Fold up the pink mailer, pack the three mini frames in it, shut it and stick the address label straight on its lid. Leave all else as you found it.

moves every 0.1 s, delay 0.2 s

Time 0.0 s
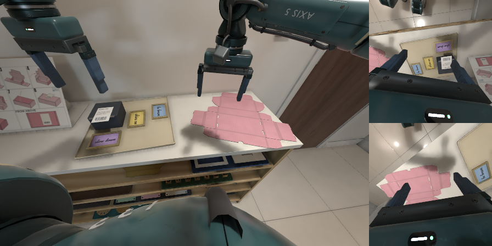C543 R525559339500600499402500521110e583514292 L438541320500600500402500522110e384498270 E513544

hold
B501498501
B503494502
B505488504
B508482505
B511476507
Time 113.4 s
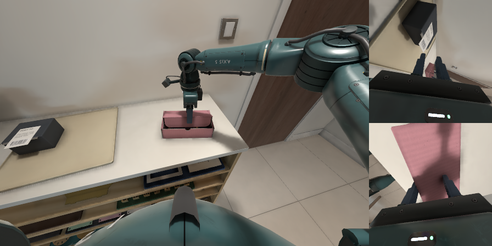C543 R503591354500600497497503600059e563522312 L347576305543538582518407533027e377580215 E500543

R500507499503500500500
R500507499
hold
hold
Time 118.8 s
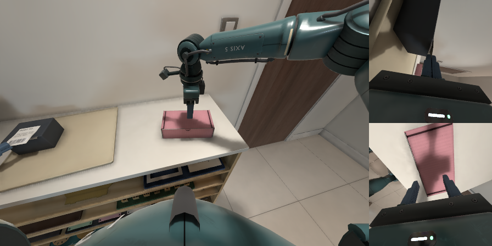C543 R503581351500599510497490599061e568512308 L353589318547500588500400500000e381587217 E500543

L498483498
L499488498
hold
hold
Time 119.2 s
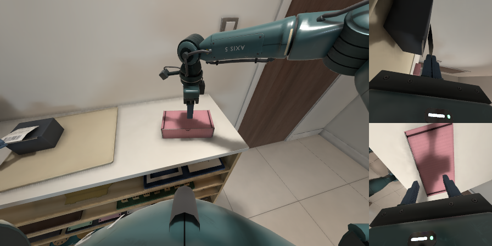C543 R503581351500599510497490599061e568512308 L352584317547500588500400500000e380585216 E500543

hold
L502488502500499501500
L506477504
L514476508499498504500
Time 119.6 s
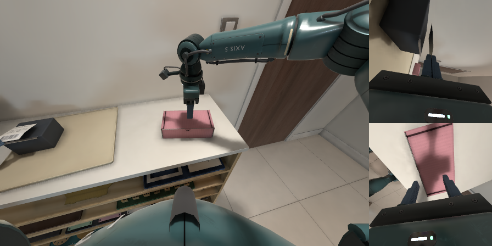C543 R503581351500599510497490599061e568512308 L352583317547500588500400500000e380585216 E500543

L522482513497496506500e502496490
L534492518496495508500
L543501521496494509500
L550507521497495510500
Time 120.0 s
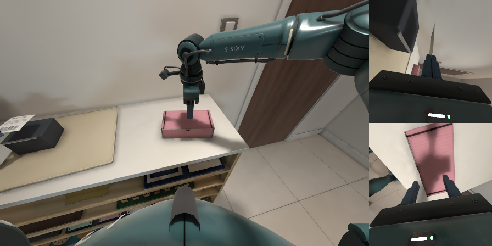C543 R503581351500599510497490599061e568512308 L358574320544505590505400503000e380582213 E500543

L554507519498497510500e498490490
L557505515499499509500e495488495
L559503512500501507500e492484498
L560501509501503505500e489481503
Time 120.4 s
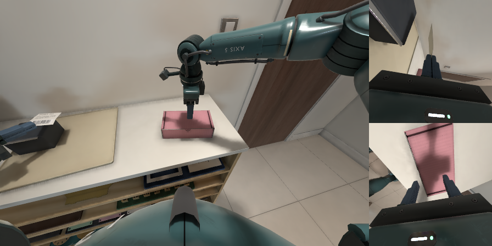C543 R503581351500599510497490599061e567512308 L375576328537514592516402508000e380579208 E500543

R500500501500500500485 L559500507502505504500e485475509
R501500503 L548499505502505503500e485476510
R502500505499500501500 L536499503502504501500e488479511
R503500506499500502500 L528499502502503501500
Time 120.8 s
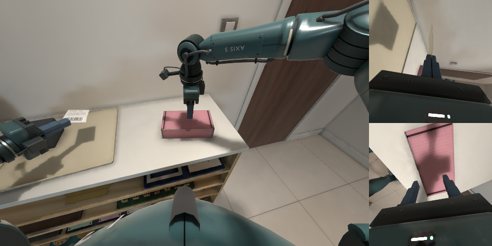C543 R503581351500599511497489599060e567512308 L402576333537517591527404508000e375570209 E500543

R503501506499499503500 L526499502501503501500
R503501505 L523499502501503500500e487468519
L514500501e491476513
Re500498500 L505499500e495482508
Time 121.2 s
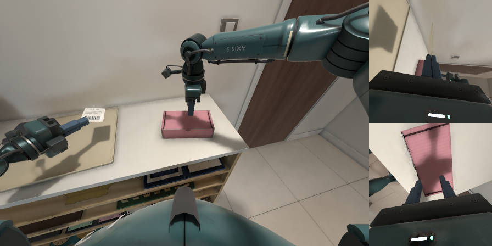C543 R504581353497600509497491599046e569514308 L415576334541516590529404504000e370559214 E500543

L500499500500500500500e496483506
L501501500e496486505
Le498489506
Le497487506
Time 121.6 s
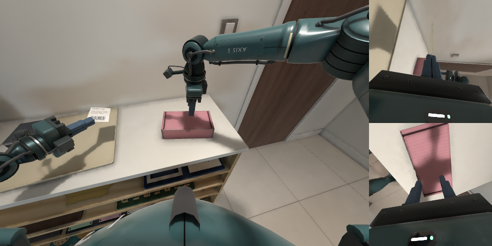C543 R505582354497600509496491600046e569514308 L419576335542516589529404503000e367550219 E500543

L500500500e498488505
Le498489506
Le498490505
Re500500500 Le499489505
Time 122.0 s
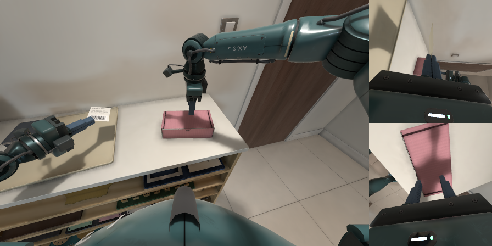C543 R505581354496600509496491599046e569514308 L419576335542516589529404504000e366545221 E500543

L500500500e500489505
L501501500500501499500e500490506
R501499505499500502485 L513499501501502499500e499493512
R505501512498500504500 L534499503501504500500e498499524
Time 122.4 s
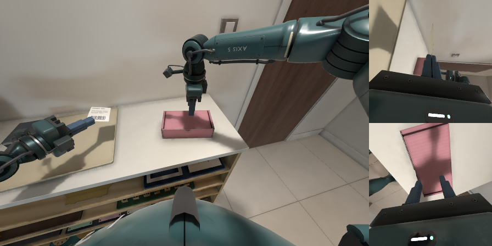C543 R505581354497600509496491600046e569514308 L419576335542516589529404504000e366540223 E500543

R509502519498500506476 L552498505501506499500
R510501522497500507500 L560498505501507498500
R510501523497499507478 L561498506501506498500
R510501522497499507500 L561499507499506497500
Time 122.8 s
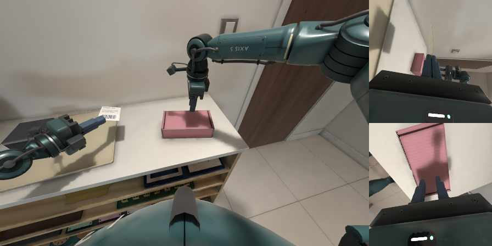C543 R506582358492599507497493600022e570517309 L431576336547515587529404501000e365540232 E500543

R509501521498499507500 L562500508498507496500
R508501518498499506500 L561501508497506496500
R506501513498500504500 L561501509496506495500
R502501506499500502500 L560501510495505495500
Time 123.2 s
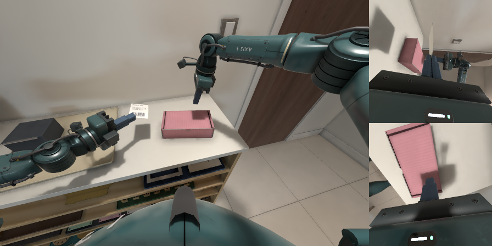C543 R510582367481598502496497600000e571523310 L457575339556513582524403499000e366552252 E500543

L559502510494505494500e533516555
R500500500 L556504510494505494500e535513549
L551506511494504495500
L543510511495503496500
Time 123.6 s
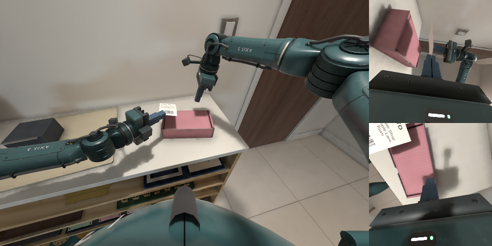C543 R512582371477597500496499600000e571525311 L482576344563515576517402504000e378561276 E500543

L532514511497502497500
L520516510498501498500
L511513507
L505507504
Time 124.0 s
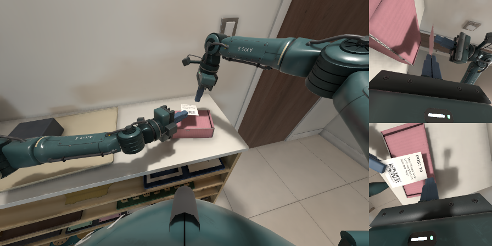C543 R512582371478597501496498600000e571525311 L501580348568516572512401511000e391567290 E500543

L501502501
hold
hold
hold
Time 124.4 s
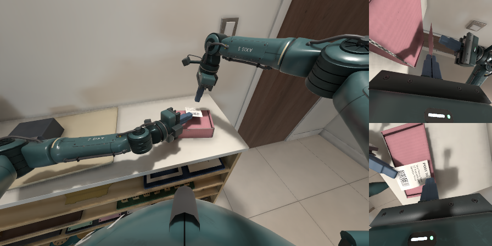C543 R512582371478597501496498600000e571525311 L504584351568516572511401511000e395570291 E500543

R497506497 L498506500
R494513493 L496512500
R493519490 L497515500
R494520490 L499514500
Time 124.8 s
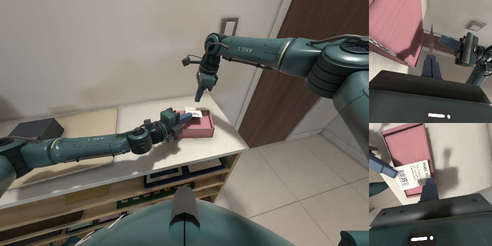C543 R511583370477597501496498600000e571525311 L503585350568516572511401511000e394571291 E500543

R496519491e503503500 L500511500
R497518494 L500508500
R498515497 L500504500
R499513499
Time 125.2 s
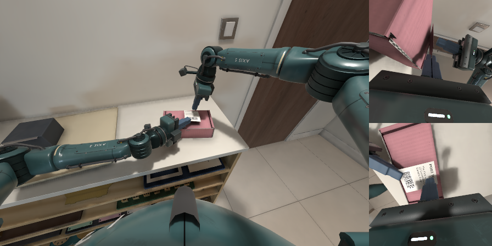C543 R509591366478597501496498600000e572527311 L503590351568516572511401511000e394575289 E500543

R500511500
R500509500
hold
hold
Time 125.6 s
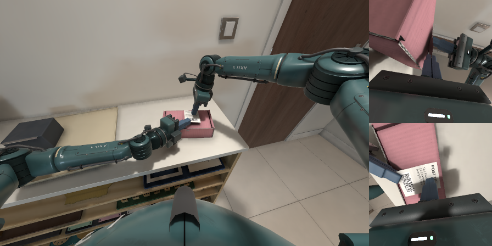C543 R508596365478597501496498600000e572529312 L503591351568516572511401511000e395575288 E500543

L500500499500500500513
hold
hold
hold
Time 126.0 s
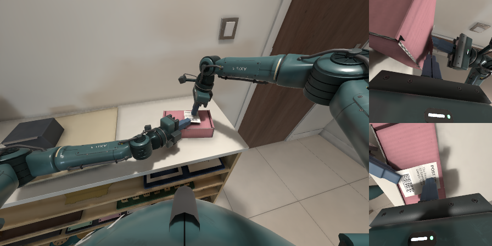C543 R508597365477597501496498600000e572529312 L503591351568516572511401511002e395575289 E500543

hold
R501505500 L496499497
L492499492
R501506500 L487499487
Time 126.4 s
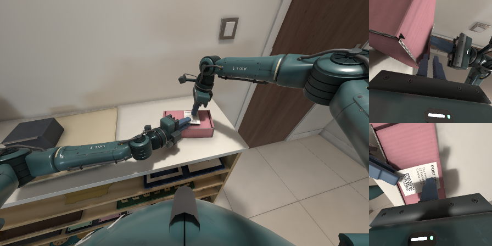C543 R508597366477597501496498600000e572529312 L503591350568516572511401511014e395575289 E500543

L484499486500500500512
L481493487498500501500
R500505500 L477487489496500503524e478472491
R501500500 L469481492494500506500e474456490
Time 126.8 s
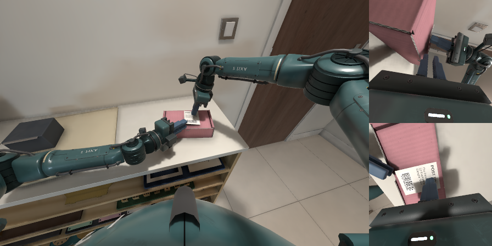C543 R508597366477597501496498600000e573529312 L498590346568516572511401511014e390575284 E500543

R500496499 L462479495492500509518
R496494492 L460478498490500510500
R491495483 L462479501489500511500
R490500482 L464481502490500510500
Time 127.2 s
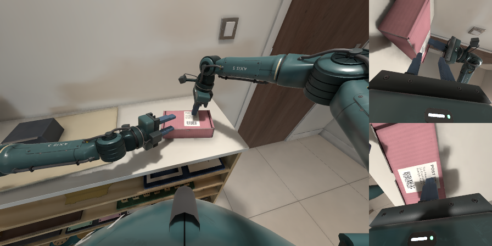C543 R509596365478597501496498600000e573529312 L485584341566527570518404519047e379559279 E500543

R493506487 L467483502491500509500
R496508493 L477488502493500507500
R499507497 L490494501
R500505500
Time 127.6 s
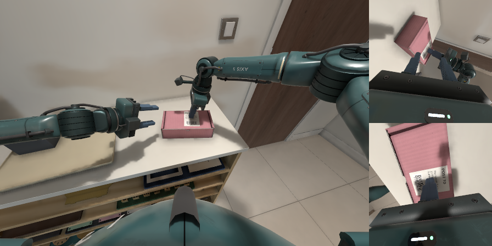C543 R505596359478597501496498600000e574527311 L470575341561545565531411533050e372539270 E500543

hold
R500502500
R500497499
R500494492
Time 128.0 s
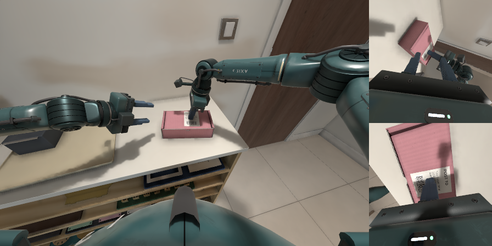C543 R505597359477597501496498600000e574528311 L467574341560548564533413535050e372536268 E500543

R500494482
R501499480
R501505485
R500508492
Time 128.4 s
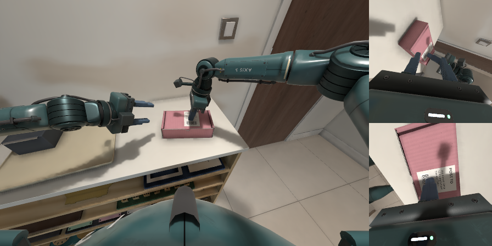C543 R505595354478597501496498600000e576526310 L468574341560549564533413535050e372536268 E500543

R499507497500499500500
R500505499
hold
R500498500
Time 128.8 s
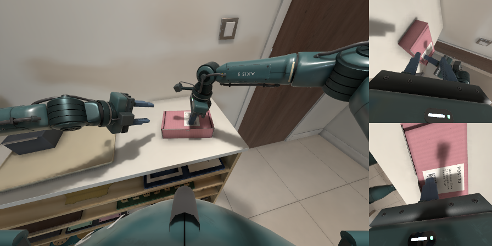C543 R505597351478597501495498600000e578526310 L468574341560548564533413535050e372536268 E500543

R500488500499500500513
R500477499e501487496
R501473498500500500525e502484495
R504472497
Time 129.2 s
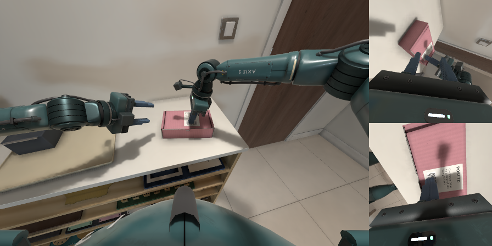C543 R505594350477597500495498600004e578525309 L468574341560549564533413535050e372536268 E500543

R507470496500500500520
R510470493
R512471491500500500516
R514473490
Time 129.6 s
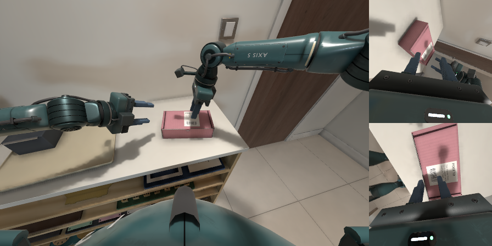C543 R507582349477597501495498600037e581519307 L468574341560549564533413535050e372536268 E500543

R514476490
R512479491
R511482492
R507488495
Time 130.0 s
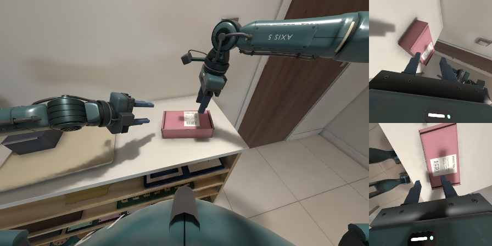C543 R513571345477597501495498600050e587514303 L468574341560549564533413535050e372536268 E500543

R503494498
hold
hold
hold
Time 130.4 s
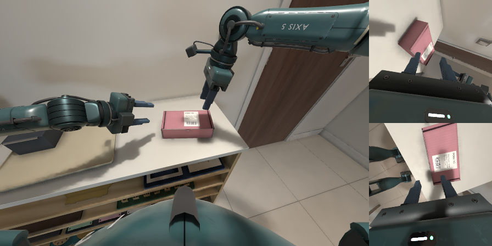C543 R515567343477597501495498600050e590512300 L468574341560549564533413535050e372536268 E500543

hold
hold
hold
hold
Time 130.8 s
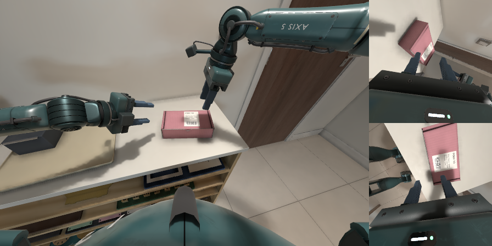C543 R515567343478597501495498600050e590512300 L468574341560549564533413535050e372536268 E500543

hold
hold
hold
hold
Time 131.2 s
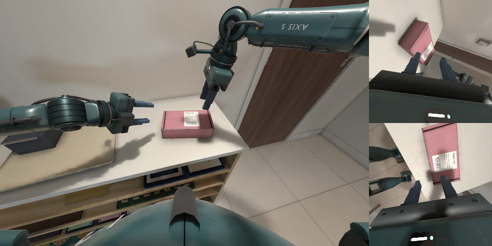C543 R515567343478597501495498600050e589512300 L468574341560549564533413535050e372536268 E500543

done
